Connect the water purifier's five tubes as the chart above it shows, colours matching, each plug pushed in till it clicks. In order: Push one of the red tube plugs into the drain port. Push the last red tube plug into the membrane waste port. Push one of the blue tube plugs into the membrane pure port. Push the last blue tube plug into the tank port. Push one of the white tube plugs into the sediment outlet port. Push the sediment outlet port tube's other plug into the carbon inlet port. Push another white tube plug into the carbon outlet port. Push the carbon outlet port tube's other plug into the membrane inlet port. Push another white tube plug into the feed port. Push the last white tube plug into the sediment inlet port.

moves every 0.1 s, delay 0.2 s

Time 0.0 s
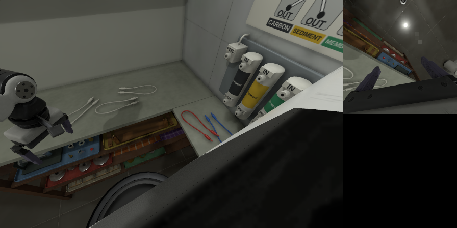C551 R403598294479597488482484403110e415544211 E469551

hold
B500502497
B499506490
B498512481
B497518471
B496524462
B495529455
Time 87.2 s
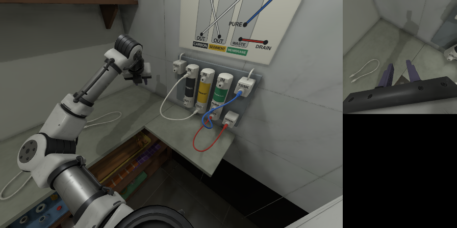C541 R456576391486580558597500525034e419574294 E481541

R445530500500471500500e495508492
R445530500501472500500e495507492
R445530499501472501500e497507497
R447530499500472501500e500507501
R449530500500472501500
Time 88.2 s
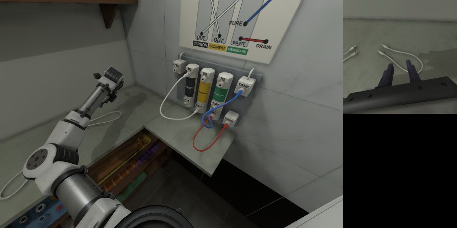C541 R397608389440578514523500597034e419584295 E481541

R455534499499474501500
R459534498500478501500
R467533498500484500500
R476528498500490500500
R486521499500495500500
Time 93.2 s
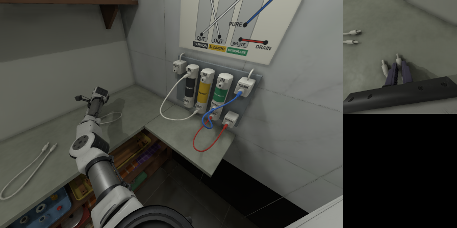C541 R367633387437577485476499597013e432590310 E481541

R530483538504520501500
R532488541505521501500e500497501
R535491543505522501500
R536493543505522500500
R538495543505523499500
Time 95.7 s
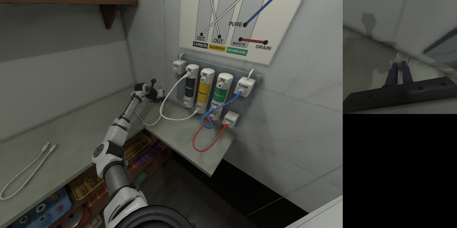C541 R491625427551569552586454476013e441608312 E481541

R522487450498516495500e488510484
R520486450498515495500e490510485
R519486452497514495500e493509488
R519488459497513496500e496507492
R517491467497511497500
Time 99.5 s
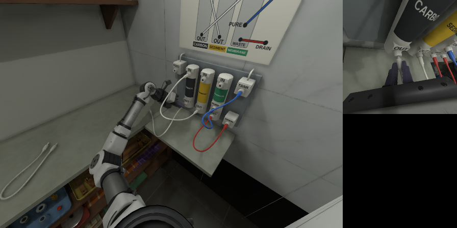C541 R517612395576562520561442447013e439614308 E481541

R508501508
R508501508500499500500
R508501508
R510502509501499499500
R511502510501500499500
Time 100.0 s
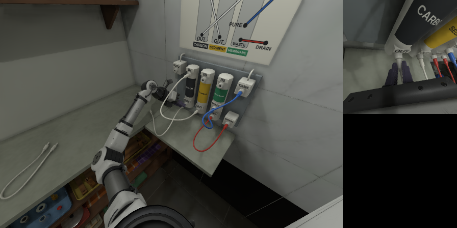C541 R518612396575563518562441447013e441612311 E481541

R500501500500500500500
hold
hold
hold
hold
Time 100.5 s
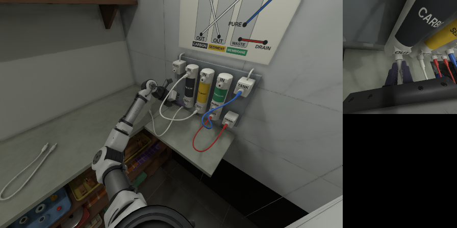C541 R518612396575563518562441447013e441612311 E481541

R500501499
hold
R499501498
hold
hold
R502501502
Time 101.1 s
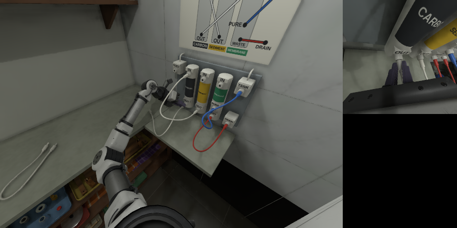C541 R518612396576563518561441447013e440612310 E481541

R505501505
R505501506
hold
R502501503
R500501501
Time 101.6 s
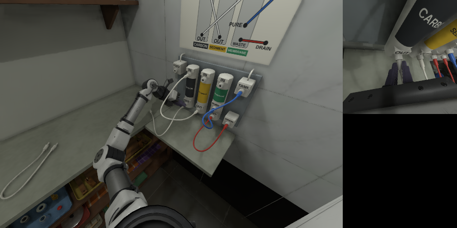C541 R518612397575564516561441447013e442611312 E481541

R500501500
hold
hold
R501501501500499500521
hold
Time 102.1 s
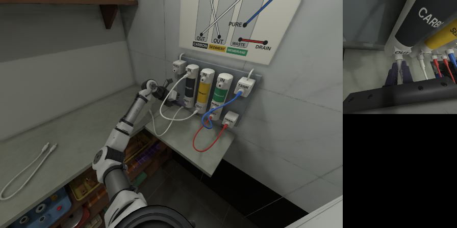C541 R518612396575563517561441447013e441612311 E481541

R501501501
R501501500500500500500
R500500500
hold
R495497501500499501500
R487493502501498501500
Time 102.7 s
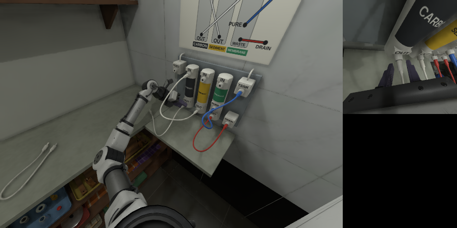C541 R518612397575563518562441448034e441612311 E481541

R477494508502494503500
R467500518503489507500e487488494
R461507524504485511500
R457512526505482513500
R456514521505480514500
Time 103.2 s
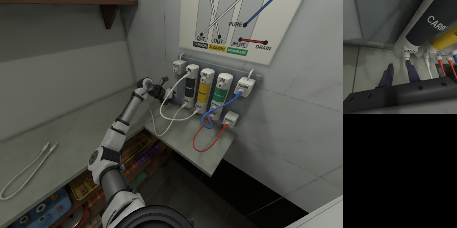C541 R506611402567568529572448454034e436607308 E481541

R455513511504480516500e483491486
R458512502503480517500e481490483
R460512495503479516500e483493483
R464514493503479515500e486495485
R469514492502480514500
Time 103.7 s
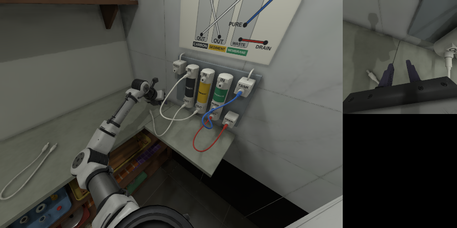C541 R480619408525580555597479486034e427603301 E481541

R474516494501482512500
R479519498500486509500
R486520502500491506500
R492519504499495504500
R497513504
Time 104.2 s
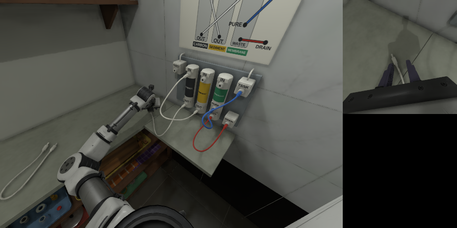C541 R467627406494580559599498514034e425604298 E481541

R500505502500499500500
hold
R500500500
hold
hold
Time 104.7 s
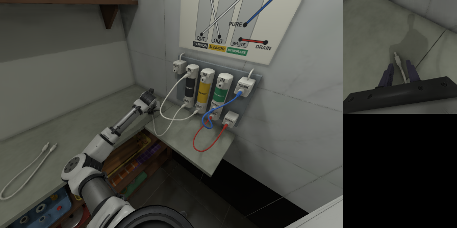C541 R466632407490581558598500517034e426605298 E481541

hold
R499500500
Re498496499
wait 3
R499501500500501500500
R498502500500503500500
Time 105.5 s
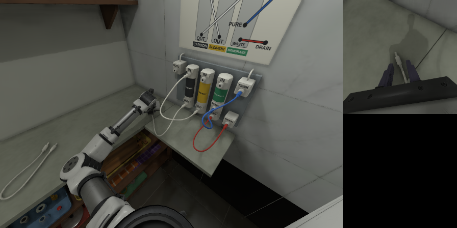C541 R466632407490580558598500517034e425604298 E481541

R497504500500504501500
R497505501500504501500
R498505501
R499505501
R499505502
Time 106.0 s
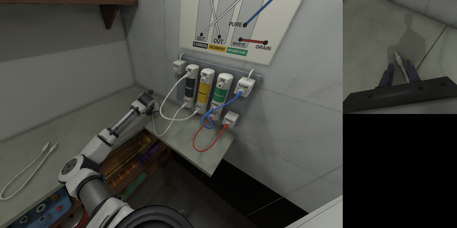C541 R465634407492580559599501512034e425605297 E481541

R500505502
R500505501
R500505502
R499504504
R500503505
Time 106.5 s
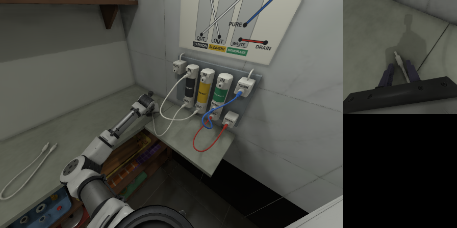C541 R464636408492580559599501512034e425607297 E481541

R500502505
R500502505
R500502505
R500502506
R500503506
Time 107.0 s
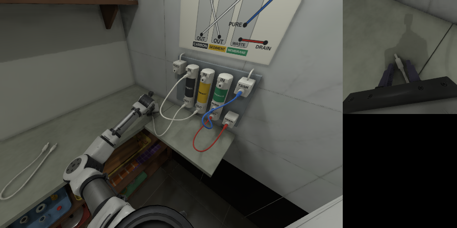C541 R464638411492581559599501512034e427607298 E481541

R500504505
hold
R500501500
R499502499
hold
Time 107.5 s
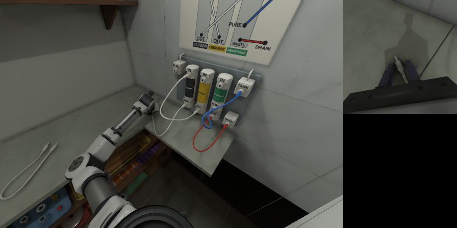C541 R464638412492580559599501512034e427607299 E481541

hold
hold
hold
R499502500499500499467
hold
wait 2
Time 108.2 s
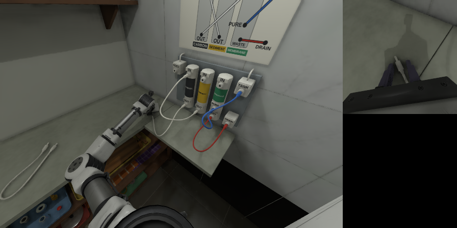C541 R464638412493580559599500511033e427607299 E481541

hold
hold
hold
R501502500
hold
hold
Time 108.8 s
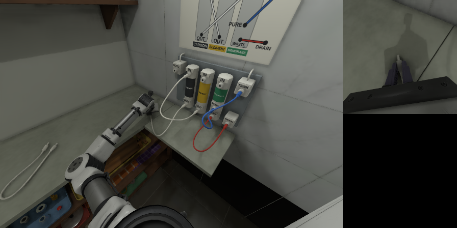C541 R464638412493581559599500512013e427607299 E481541

R502491499
R503477497500502500500
R505461492500506500500
R508451485500510500500e490476497
R512448478500515500500e487475492
R516448473500519500500e487478489
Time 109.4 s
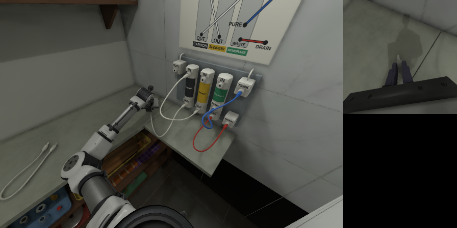C541 R466623408498581559600500503013e425600298 E481541

R519450469500518500500
R520451467500515500500
R520452466500511500500
R520452465501507500500e495476496
R521453465e495473496
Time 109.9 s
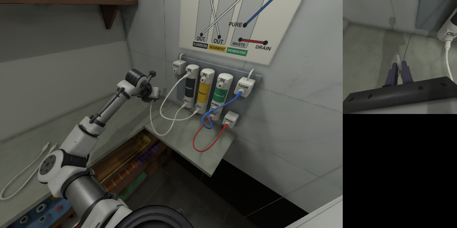C541 R477595392515580558597500475013e419589294 E481541

R523455466501502499500e498473500
R530460467501503499500e502477504
R538465467501505499500e506476508
R547474469501508500500
R553482472500511500500
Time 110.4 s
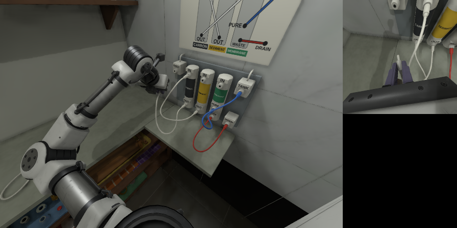C541 R492572373519578559595500469013e419576295 E481541

R557489476500514499500
R559495479500515499500
R560499484500515500500e525490527
R559501489500514500500e528489527
R553502496500512499500e528493525
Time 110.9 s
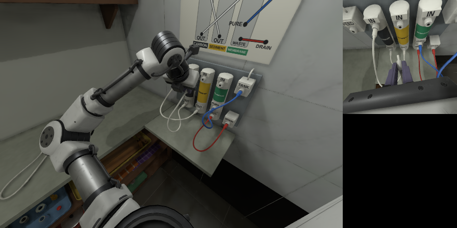C541 R523566361533578553584501446013e430568308 E481541

R543502504500509499500
R530502509500505500500
R519502510500502500500
R509501506
hold
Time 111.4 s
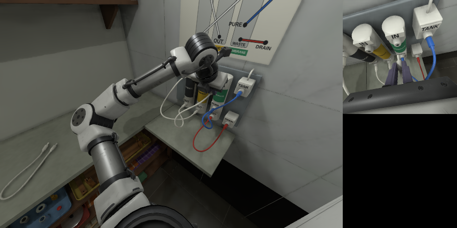C541 R544568363540578548576501435013e443566318 E481541

hold
hold
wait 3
R501499501
R502498502500500499500
R503497502
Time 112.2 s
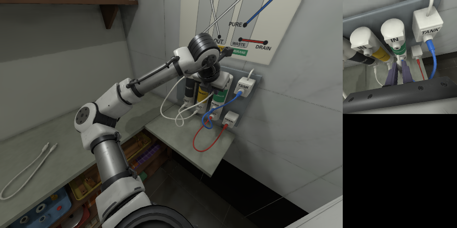C541 R544568364540578548576500435013e444566319 E481541

R504496502500500499500
R504496503
R504498504
R504500504
R504500504
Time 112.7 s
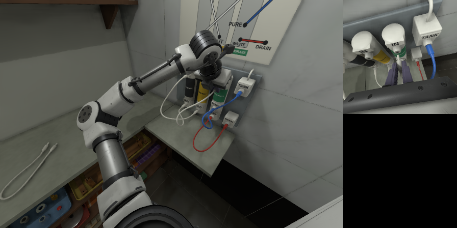C541 R546566365542578548576499435013e446565320 E481541

R503500504
R503500504
R504500504
R505501505
R505501506
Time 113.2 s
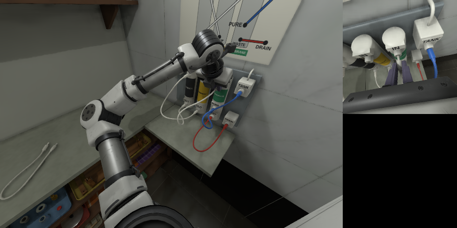C541 R548566367542577548576500435013e448565321 E481541

R505501506
R505501506
R506501507501500499500
R506501508
R506501508
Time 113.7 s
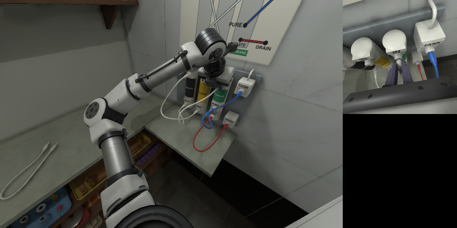C541 R550566369541578547576500435013e450564322 E481541

R507501508
R509502510501500500500
R501502501500500500500
hold
hold
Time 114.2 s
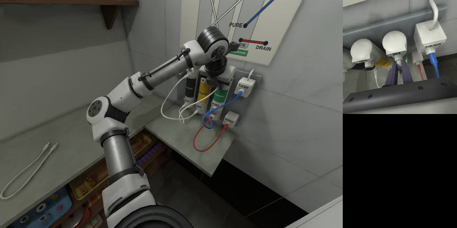C541 R550566370540579546576500435013e451564323 E481541

hold
hold
R501501501
R500501500
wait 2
R500501500500500500517
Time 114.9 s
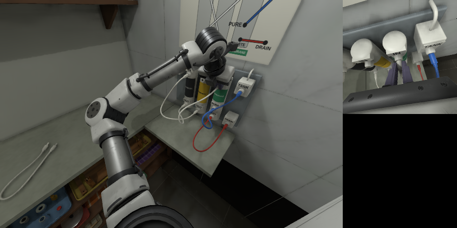C541 R550566369541578547576500435013e450564323 E481541

hold
hold
R500501500
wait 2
R497496497
R491488492
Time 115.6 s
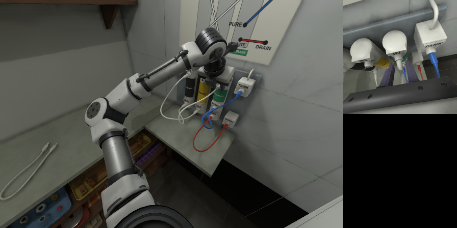C541 R550566369541578547576500435030e450564322 E481541

R481482487500499500500
R469480484500498500500
R457485484500497500500e471499479
R448493484499497500500e464506473
R444502486499496501500e462514470
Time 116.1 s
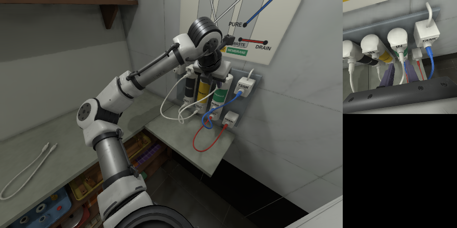C541 R539559363540578548577500436030e441563316 E481541

R442510489499495501500e463521468
R443515491500495501500
R443517492500495501500
R444519493499495500500
R444520494499495500500e476529462
